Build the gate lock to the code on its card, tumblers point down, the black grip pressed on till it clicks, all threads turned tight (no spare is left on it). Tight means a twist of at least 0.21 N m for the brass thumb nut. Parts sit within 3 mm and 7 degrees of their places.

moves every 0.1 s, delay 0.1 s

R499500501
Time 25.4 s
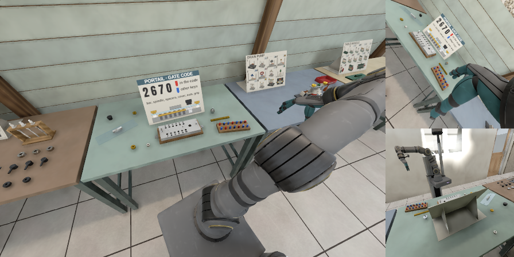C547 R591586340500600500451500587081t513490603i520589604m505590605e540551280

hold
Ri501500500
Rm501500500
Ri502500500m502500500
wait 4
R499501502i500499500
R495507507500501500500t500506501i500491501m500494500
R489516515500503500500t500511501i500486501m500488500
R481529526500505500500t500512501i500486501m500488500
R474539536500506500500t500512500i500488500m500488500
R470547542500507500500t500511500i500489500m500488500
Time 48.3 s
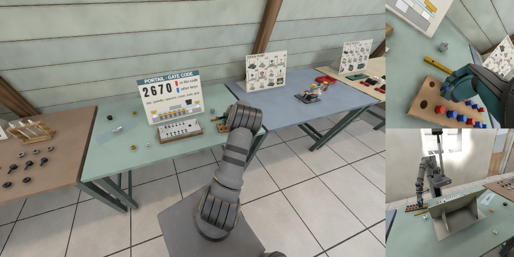C548 R553663412500600500513500599007t513528605i520547605m506549605e538572323

R500493500t500499500i500495500m499500500
R499485500t500503499i500499499m500499499
R492472502t501507498i499499499m500497498
R482462504t501507498i499501499m500497499
R463462507500497500500t500505499
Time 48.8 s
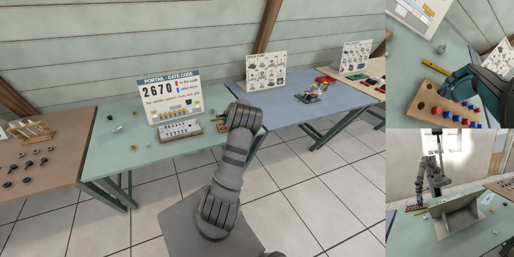C548 R552657412500600500513500599005t513530604i520546605m506549605e536569321

R446468510500494500500i500499500
R432479512500491500500m500496499
R426488513500490500500
R423495511500490500500
R422498507500491500500
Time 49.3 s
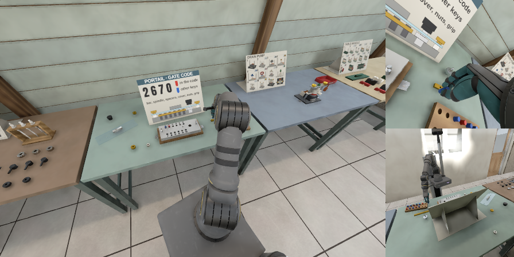C548 R528648417500600500503500600005t513529605i520546605m506549606e524566321

R421500500500491500500
R422500495500491500500
R423500488500491500500
R424500483500491500500
R425500477500490500500
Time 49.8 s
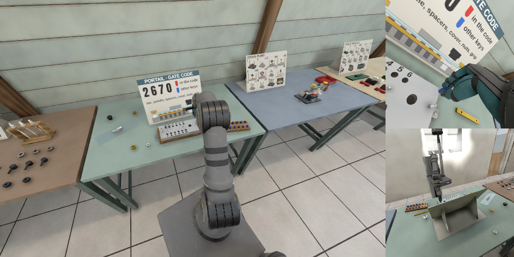C548 R498648415500600500491500600005t513529605i520546605m506549606e511565320

R426501474500490500500
R431505474500491500500
R438509476500492501500
R453513482
R470514488
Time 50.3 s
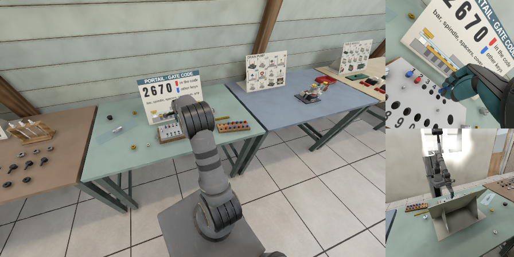C547 R472650406500600500479500598005t513529605i520546605m506549606e501565316

R485511494
hold
R498502499
hold
hold
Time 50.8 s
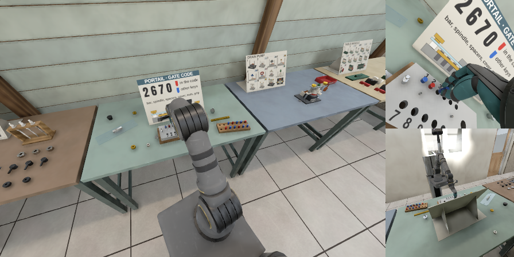C548 R468653404500600500478500598005t513529605i520546605m506549606e498566316

hold
R501502501501500500500
R501505501
R501512501
R500517501501500500500
R500518501
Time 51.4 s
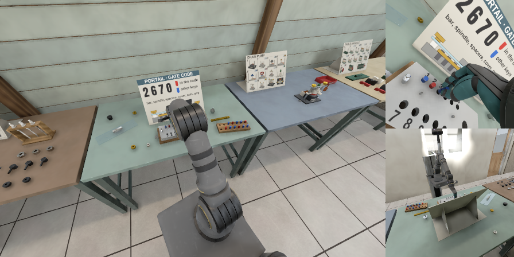C548 R468656404500600501478499598005t513529605i520546605m506549606e497567317

R500515501
hold
hold
hold
hold
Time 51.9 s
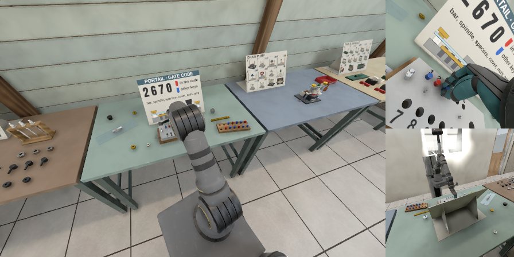C548 R468660404500600501478498598005t513529605i520546605m506549606e496568318

Rt499503499
R501499500t500501500i500499500m500499500
Rt500499500i500501500m500501500
Rt500499500i500502500m500502500
R500499500t500498500i500503500m500502500
R500498500t500497500i500503500m500503500
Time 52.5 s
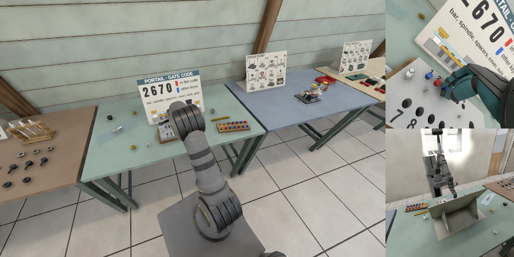C548 R468660404500600501478499598008t513528605i520547606m506550606e496568318

R500493500t500494500i500508500m500505500
R503486501t500493500i500510500m500507499
R514480502t500495500
R529477503
R546480504500504500500i500501500
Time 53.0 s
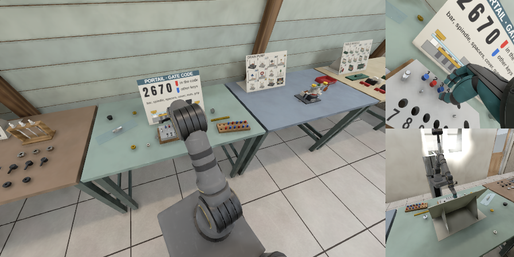C548 R471655405500600502478498598024t513521605i520558606m506558605e499566316

R560486506499507500500
R567492507499509500500
R571497507499509500500
R572498507500509500500
R572499506500508500500
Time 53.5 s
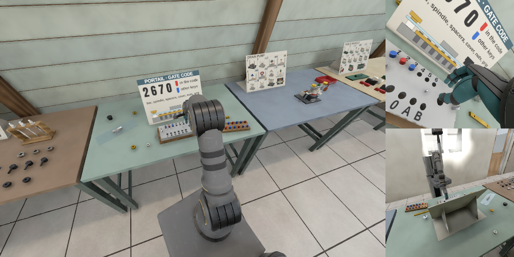C548 R495651407500600501488499599024t513521605i520557606m506558605e511562316

R572500507500508500500
R573500507499508500500
R573500507499508500500
R573500507499508500500
R572500506500508499500e536507502
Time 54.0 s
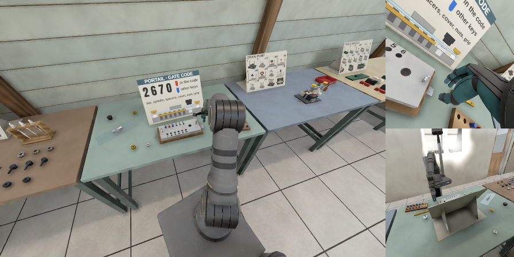C548 R523651410500600500499500600024t513521605i520557606m506558605e525562317

R572500506500508499500e535509503
R572502507500509499500
R571505507500510500500
R565512506500508500500
R555517505500505500500
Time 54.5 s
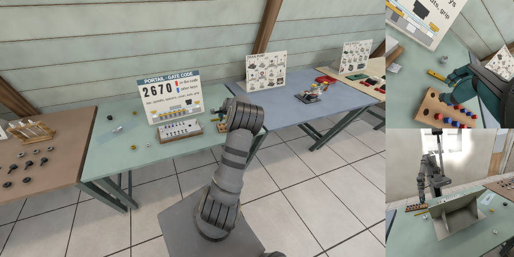C548 R551653412500600500511500599024t513521605i520557606m506558605e537567319

R538520503
R523519502
R510513501
hold
hold
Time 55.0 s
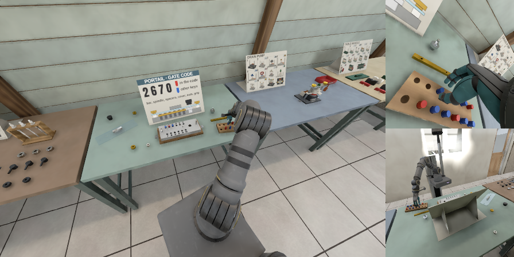C548 R561659413500600500513500599024t513521605i520557606m506558605e544572321

hold
hold
R499508501500501500500t500507500i500494500m500495500
R499515501
R499516501i500494500m500495500
Rt500506500i500494500m500495500
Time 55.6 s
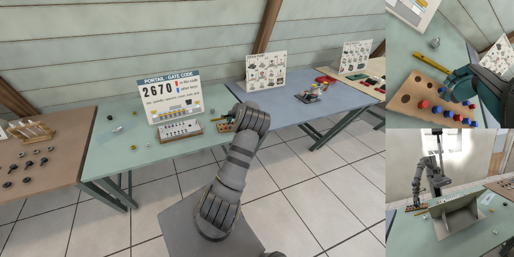C548 R561662413500600500513500599014t513527605i520552606m506554605e544574322

Rt500506500i500494500m500495500
Rt500506500i500494500m500495500
Ri499493500m500494500
R499499500t500505498i499497499m499498499
R499494500t500508497i499497498m499498498
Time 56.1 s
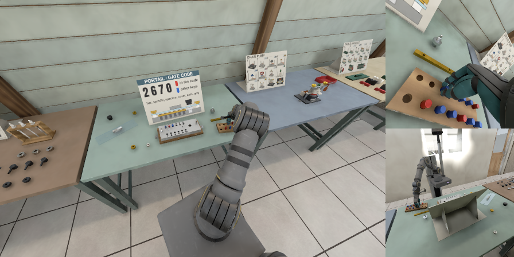C548 R561663413500600500514500599005t513530606i521546607m506549606e544574323

R499487500
R495474502
R488466503t501506498m500497499
R471463506500498500500
R454467509500496500500
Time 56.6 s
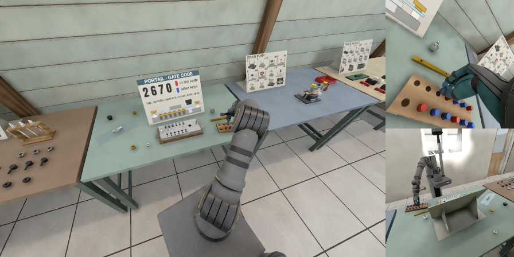C548 R558655414500600500513500599004t513532604i521547605m505550605e540570321

R440476512500494500500
R433486513500494500500
R430493512500494500500
R429497509500494500500
R428499505500493500500
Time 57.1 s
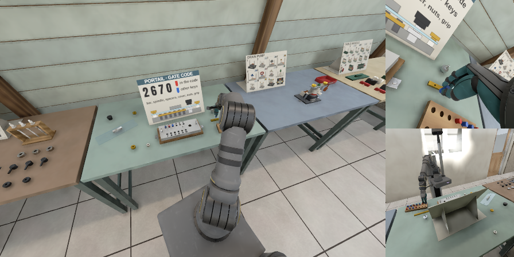C548 R533648418500600500506500600004t513532604i521547605m505550606e528567322

R428500501500493500500
R428500496500493500500
R428500491500494500500
R429499485500494500500
R430499481500494500500
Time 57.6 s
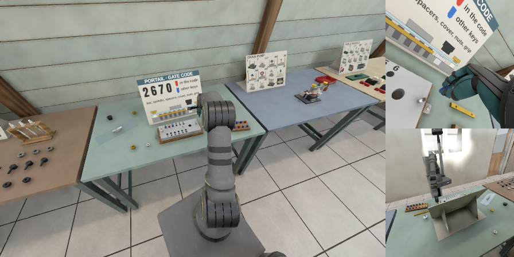C548 R505648417500600500497500600004t513532604i521547605m505550606e515566321

R431501477500493500500
R433502476500493501500
R438506477500493501500
R445509480
R459512485499497500500
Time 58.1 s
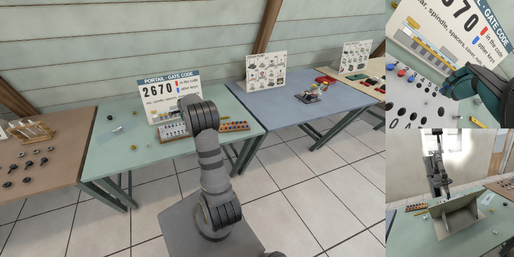C548 R480650408500600500488500599004t513532604i521547605m505550606e504564317

R474514490
R488511495
R496506498500500500500
hold
R500500500t500505499i499497499m500496498
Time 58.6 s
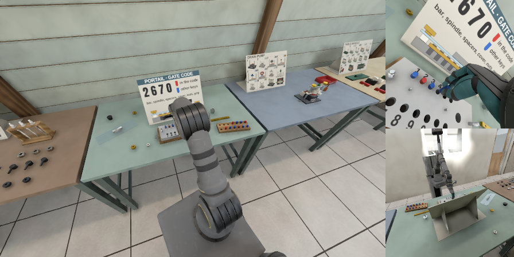C548 R473653406500600500487500599004t513532604i521547605m505550606e499566316

hold
hold
R500502500503500501500
R500505500505500502500
R500510499505500503500
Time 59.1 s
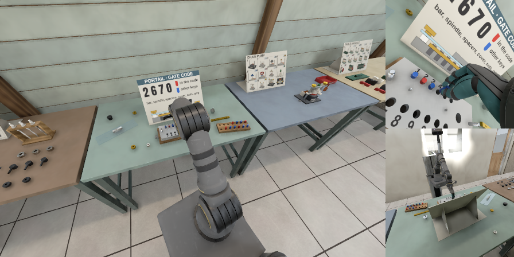C548 R473654406499600502487498599004t513531605i521547605m505549605e499566316

R500514499504500503500
R501517499503500502500
R501516500
R501512500
hold
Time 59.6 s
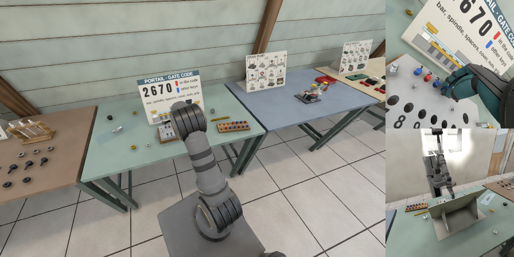C548 R473660406497600506487494599004t513531605i521547605m505549605e497567317

hold
R500501500
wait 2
R500500501t500503499i499498499m500498499
Rt501500500i500499500m500499500
Rt500499500i500501500m500501500
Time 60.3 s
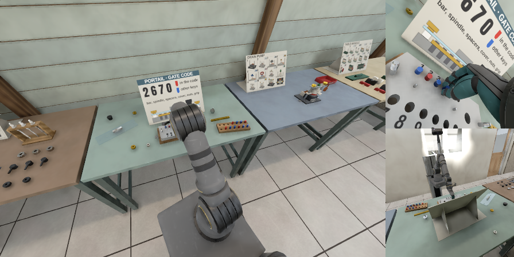C547 R473660406497600506487493599005t513531605i520547605m505550605e497567317

R500500500t500498500i500502500m500502500
R500499500t500497500i500503500m500503500
R500498500t500496500i500503500m500503500
R500492500t500489500i500509500m500508500
R503485499t500491500
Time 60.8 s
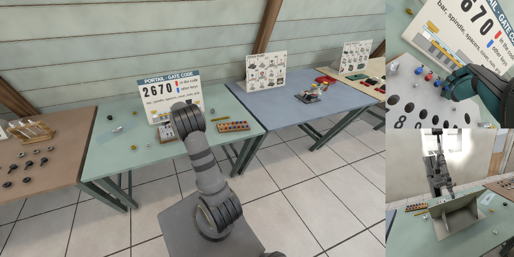C548 R473659406497600506487494599014t513526605i521551606m505554605e497567317

R515477494499502500500t500494500m500504500
R530474489499505499500
R548479484498508499500m500499500
R562487482497510499500
R571495485497510499500t500501500
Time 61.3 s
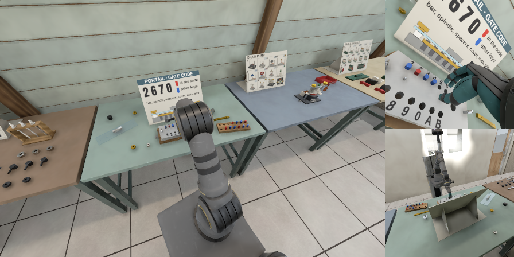C547 R485652402498600505494495600025t513520605i521558605m505558605e503560311

R576498490497509499500
R577500496498507499500
R578500500498506499500
R578500503499505499500
R578500504499505500500
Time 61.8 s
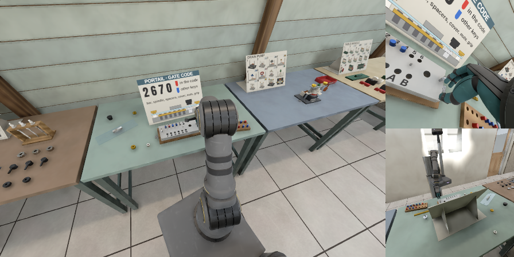C548 R514651399499600502504498600024t513521605i521558605m505558605e518557310

R578499506499505500500
R578500507499505500500
R578501508498505500500
R577504507499505500500
R572510507499505500500
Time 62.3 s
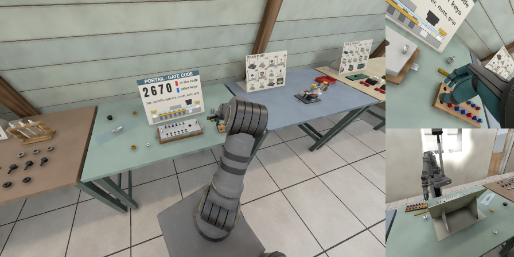C548 R544652402500600500510500599024t513521605i521558605m505558605e535560311

R564516506
R546520504
R528520503
R513515501
hold
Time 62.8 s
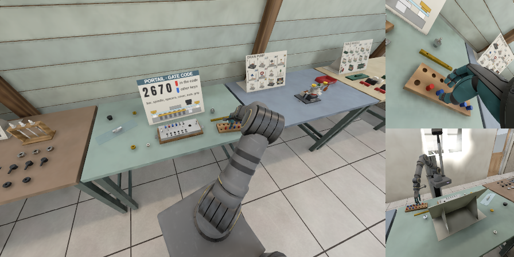C548 R562658403499600500513500599024t513521605i521558605m505558605e546567314

hold
hold
hold
R498508500t500504500i499496500m500497500
R498514500499500499500t500506500i499494500m500495500
R498515500t500507500m500495500
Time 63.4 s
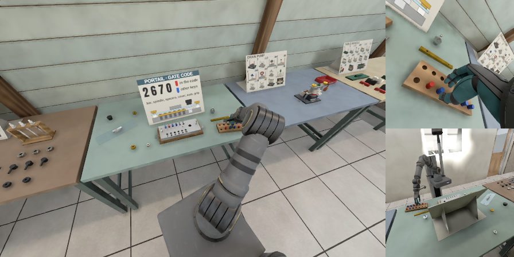C547 R562660403500600500513500599021t513523605i520556606m505557605e547568315

Rt500506500i500494500m500495500
Rt500506500i500494500m500495500
Rt500506500i500494500m500495500
Rt500506500i500494500m500495500
R500499500t500504499i500498499m500499499
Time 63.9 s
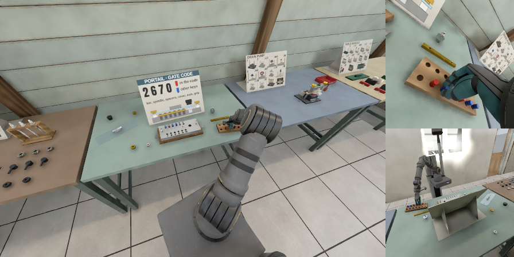C548 R562663403500600499513501599006t513530605i520548606m505550606e547569316

R500494500t501508497i499497498m500498498
R499486500m500498498
R494471501
R487459501t500506498m500497499
R470455502500498500500
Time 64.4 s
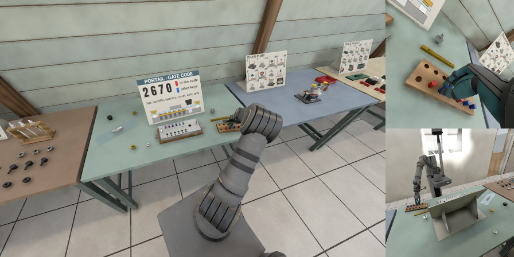C548 R561658403500600499513500599005t513532605i520548605m505550605e544566314

R453459503500496500500
R437471503500494500500
R428483504500493500500
R424492504500493500500
R422497504500493500500
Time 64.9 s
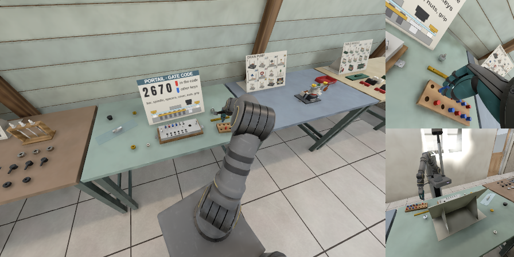C547 R542646404501600500507500600005t513532605i520548605m505550605e532559311

R422499504500493501500
R422499504500492501500
R422500504500492501500
R422500504500492500500e470504506
R423502504500492500500e470506508
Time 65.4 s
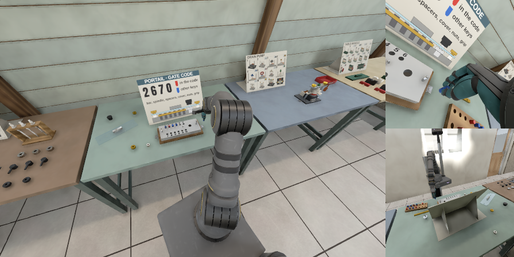C548 R512645406500600500497500600005t513532605i520548605m505550605e520559313

R424504504500492500500e471509509
R429511503500493500500e470512511
R438518503500495500500
R455521502
R473520501
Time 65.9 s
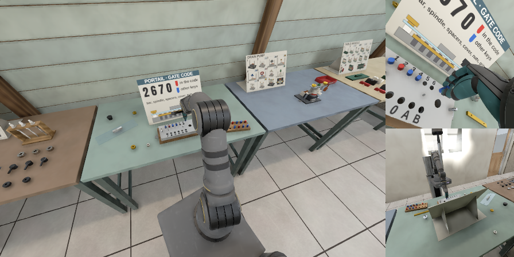C548 R484649407500600499488501599005t513532605i520548605m505550605e508563317

R488514501501499501500
R496508500
hold
R500501500
hold
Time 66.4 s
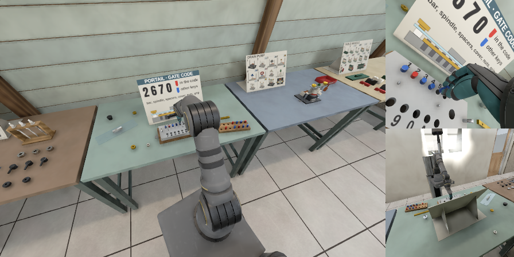C548 R479653407500600500487500599005t513532605i520548605m505550605e506565318

hold
R500504500
R501508500499500499500
R501513500
R501515501
R500515500
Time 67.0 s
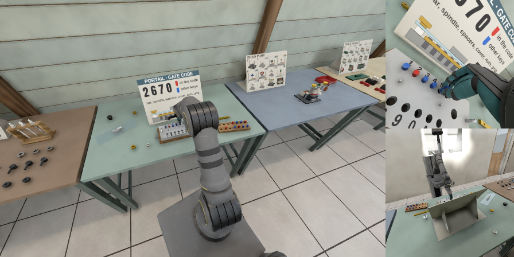C548 R479656407501600499487501599005t513532605i520548605m505550605e505566320

R500513500t502505498m500496498
R500508500
hold
hold
hold
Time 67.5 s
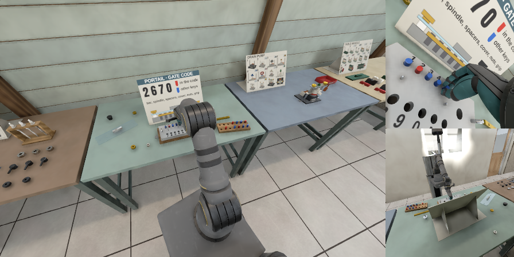C548 R479660407501600499487501599005t514531604i520548605m505549605e504568321

hold
Rt500503500i500498500m500499500
R500499500t499500500i500499500m500500501
Rt500499500i500501500m500501500
Rt500498500i500502500m500502500
